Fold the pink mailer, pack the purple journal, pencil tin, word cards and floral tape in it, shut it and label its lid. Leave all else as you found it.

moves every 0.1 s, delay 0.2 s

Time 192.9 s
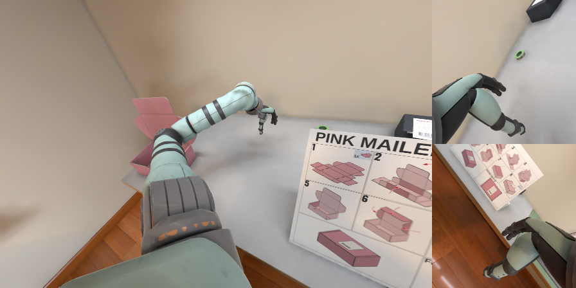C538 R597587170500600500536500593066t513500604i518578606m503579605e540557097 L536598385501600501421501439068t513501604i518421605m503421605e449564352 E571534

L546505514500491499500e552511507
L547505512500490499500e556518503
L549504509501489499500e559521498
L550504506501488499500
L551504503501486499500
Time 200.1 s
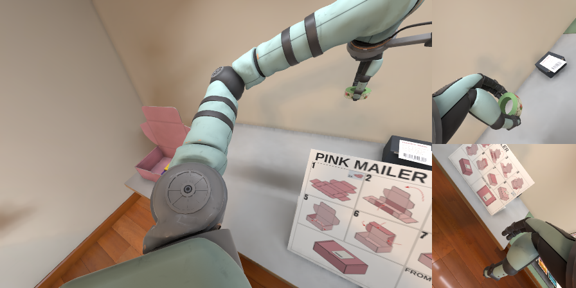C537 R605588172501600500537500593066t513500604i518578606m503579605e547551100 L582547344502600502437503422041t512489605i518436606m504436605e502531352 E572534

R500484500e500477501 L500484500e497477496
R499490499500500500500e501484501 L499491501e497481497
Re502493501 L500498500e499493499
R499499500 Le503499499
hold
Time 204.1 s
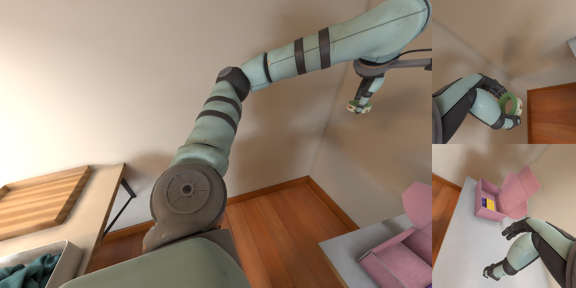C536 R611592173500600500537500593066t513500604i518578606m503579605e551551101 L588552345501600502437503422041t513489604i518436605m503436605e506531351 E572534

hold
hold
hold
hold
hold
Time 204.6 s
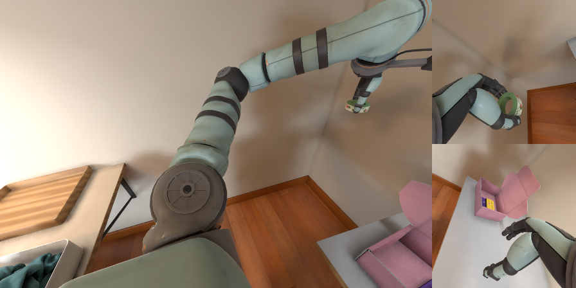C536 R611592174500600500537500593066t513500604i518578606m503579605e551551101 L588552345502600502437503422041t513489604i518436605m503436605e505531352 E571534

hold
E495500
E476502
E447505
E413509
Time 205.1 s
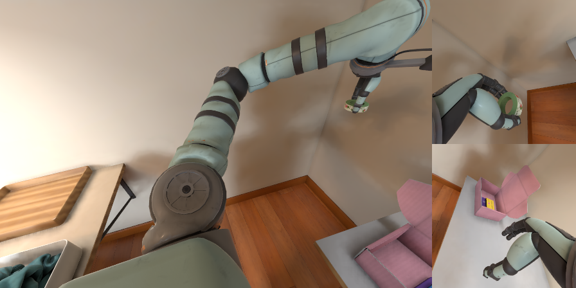C537 R612592177500600500534500594066t513500604i518578606m503579605e555551103 L584551348501600502439503420041t513489604i518436605m503436605e502531352 E570535

E384511
E363513
E353514
E353514
E364513
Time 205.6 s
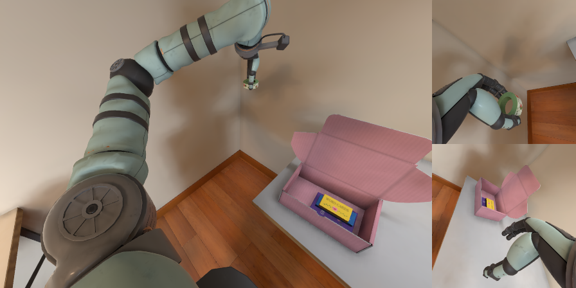C544 R620589252500600500474500596066t513500604i518578606m503579605e616548158 L499549375500600503496503400041t513489604i518436605m503436605e429528331 E535538

E386511
E417508
E452505
hold
hold
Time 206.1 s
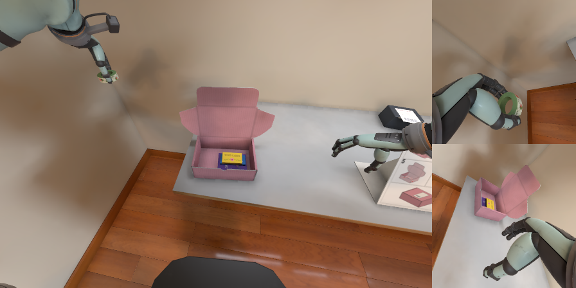C549 R587587314500600500425500566066t513500604i518578606m503579605e634546233 L418547352499600502551503414041t513489604i518436605m503436605e384526276 E502541

hold
hold
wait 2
L516514498500508500500
L532529498500516500500
L536534497500519500500
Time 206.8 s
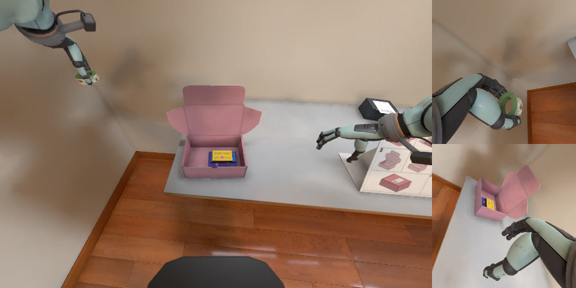C549 R585587317500600500424500564066t513500604i518578606m503579605e634546237 L416548350499600502552503415041t513489604i518436605m503436605e382527274 E500541

L536534497500519500500
L536535496500518499500
L535535495500517499500
L534536495500516499500
L533537495500515499500
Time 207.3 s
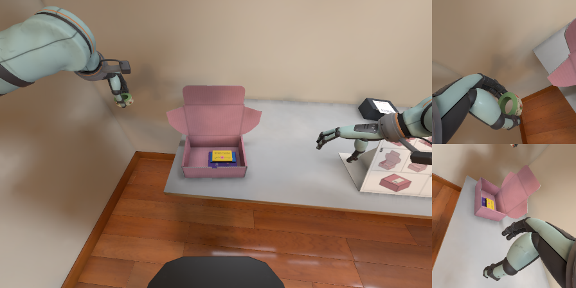C549 R585587317500600500424500564066t513500604i518578606m503579605e634546237 L436568348499600502520502402041t513489604i518436605m503436605e383538278 E500541

L533537495500512500500
L533537495500509500500
L533537496500506499500
L534536496500504499500
L535535497
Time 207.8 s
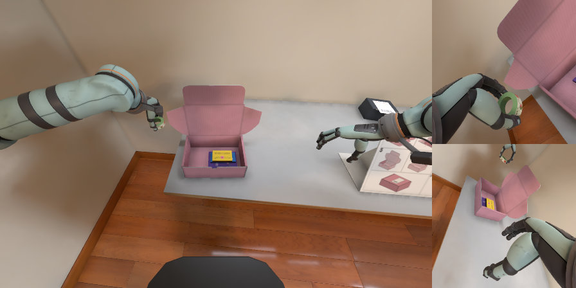C549 R585587317500600500424500564066t513500604i518578606m503579605e634546237 L455589346499600502497502400041t513489604i518436605m503436605e390551286 E500541

L536534498
L537533498501497500500
L537531499501496499500
L531531500500496499500
L521533500500497500500
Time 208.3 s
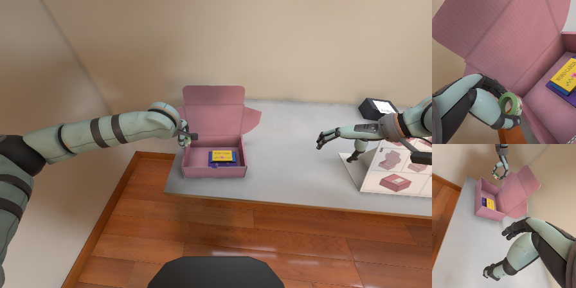C549 R585587317500600500424500564066t513500604i518578606m503579605e634546237 L475609345500600502498502400041t513489604i518436605m503436605e405565295 E500541

L510536501
L502538501
L499537501
L498534501
L499526500
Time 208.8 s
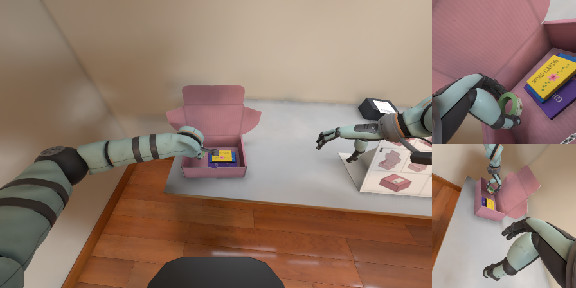C549 R584587317500600500424500564066t513500604i518578606m503579605e634546237 L483629346500600502501502400041t513489604i518436605m503436605e414577294 E500541

L499517499t502485498i499510498m500504500
L499508499t500495500i500503500m500501500
Lt500501500i500499500m500499500
Lt500501500i500499500
Lt500502500i500498500m500498500
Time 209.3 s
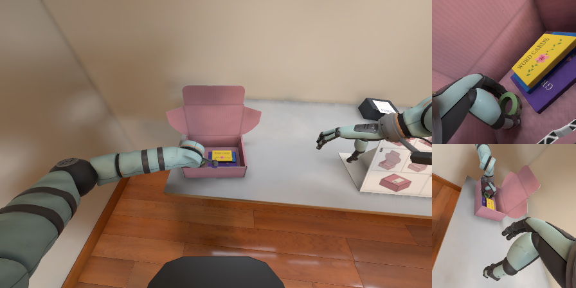C549 R585587317500600500424500564066t513500604i518578606m503579605e634546237 L483640347500600502501502400042t513490605i518435606m503435606e415582293 E500541

Lt500502500i500498500m500498500
Lt500505500i500494500m500494500
Lt500507500i500491500m500491500
L499499499t500505500
Le501497502
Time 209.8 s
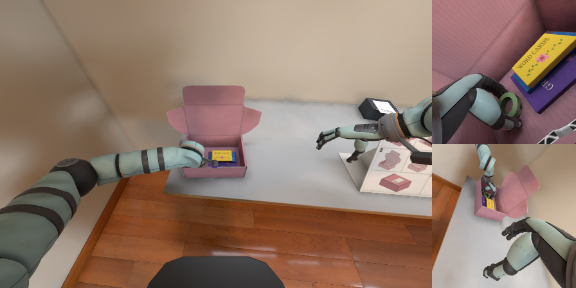C549 R585587317500600500424500564066t513500604i518578606m503579605e634546237 L483640347500600502501502400054t513495605i518428606m503429605e415582293 E500541

Li499499500
hold
hold
Lt500499500
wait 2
L498498499
hold
L499499499
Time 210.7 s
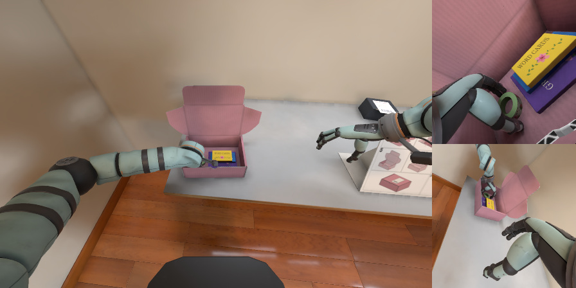C549 R585587317500600500424500564066t513500604i518578606m503579605e634546237 L483640347500600502501502400060t513497605i517425606m503424605e415581293 E500541

hold
R497498500501500501500t500497500i500503500m500502500 L500496499
R487496506504503506500 L500483499
R476494512508505510500 L499469499
R470493515510506512500 L499459499
R468491516510507513500 L498454499501500500500t500503500i500496500m500497500
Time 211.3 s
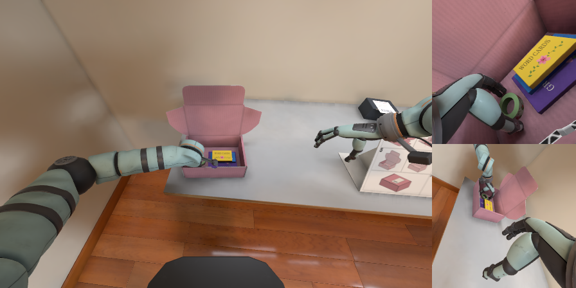C549 R581586319494600504426493567071t513497604i518581606m503581605e634550238 L483635347500600502501502400060t513497605i517425606m503424605e414578294 E500541

R468490516510507513500 L489459496504500499500t500508500i500492500m500492500e484479501
R468489517511506512500 L478467494508501498500t500507500
R466488517512506512500 L467474493513502497500
R465487517513507512500 L458479493517502496500
R463486518513507512500e484540523 L455480496518502495500
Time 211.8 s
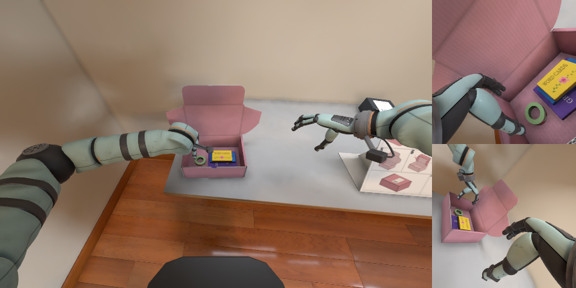C549 R563582329474593525439464571072t513497604i518581606m503581605e631561245 L476615346502599512500512401075t513504605i518417606m503417606e401569291 E500541

R463487520513506511500e477548527 L456479500518502495500
R463489522513506511500e469551529 L458478506518502496500
R462490523513506510500e460553530 L461478511518502496500
R461490524513507509500 L466478518518502496500
R461491524513507509500 L471479523518502496500
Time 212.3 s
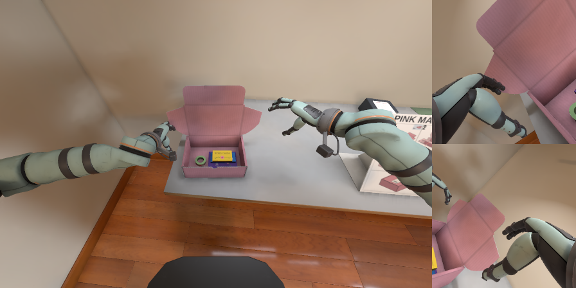C549 R543575342460578549457437565072t513497604i518581606m503581605e618586260 L454603348511589544499544410076t513505605i518416606m503417605e380564273 E500541

R461494525512506508500 L479481530518502496500e496504492
R462495526512506508500 L486482536518502496500e504512502
R463496526512506507500 L495485542518502496500e513521511
R466498525511505506500 L502489542516502496500
R478499515507503504500 L504493526510501497500
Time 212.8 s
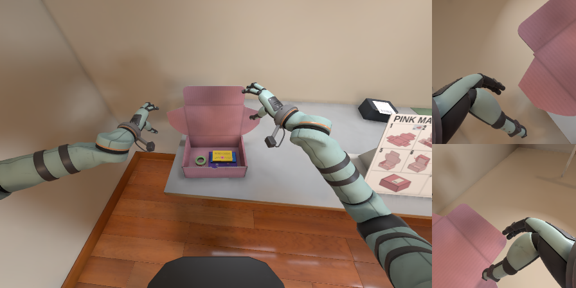C549 R522571357455558568476419553072t513497604i518581606m503581605e588605271 L442592365520569570500571430076t513505605i518417606m503416605e379567270 E500541

L502497508
L502497499501500500500
hold
hold
hold
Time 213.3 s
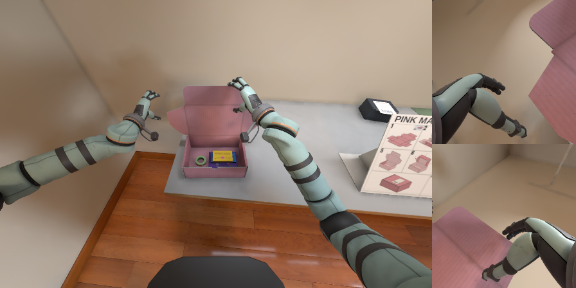C549 R514571362455550574481413546072t513497604i518581606m503581605e580609272 L443590374523560577501579438076t513505605i518417606m503416605e383572273 E500541

R500499501 L501499500
L502499500
R501499499
hold
hold
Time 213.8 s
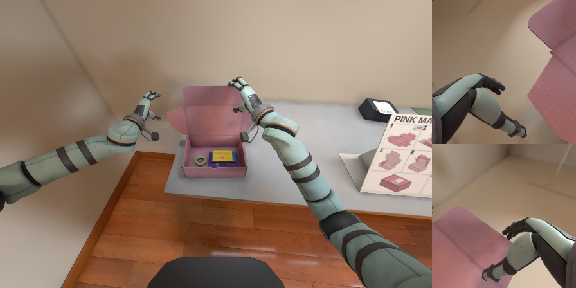C549 R514571363455550574481414547072t513497604i518581606m503581605e579608272 L444591375523560577501579438076t513505605i518417606m503416605e383572273 E500541

hold
R498500509 L504498503
R496502519 L507498506
R495504522 L508498508
R495504522 L508499508
R495504520 L508498507
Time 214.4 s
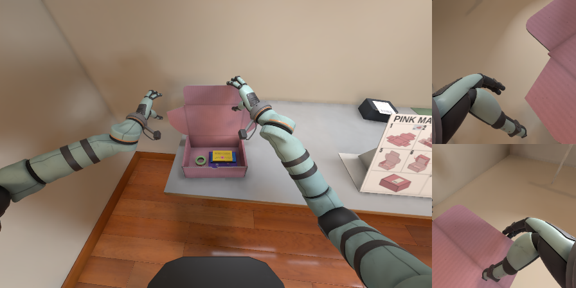C549 R513573368455550574481414547072t513497604i518582606m503581605e577606276 L445590377523560577501579438076t513505605i518417606m503416605e386573276 E500541

R496505516 L508497506
R497508509501500500500
R498509503
R499508500501501500500i500497500
R499505499502501501500i500493502 L500499500
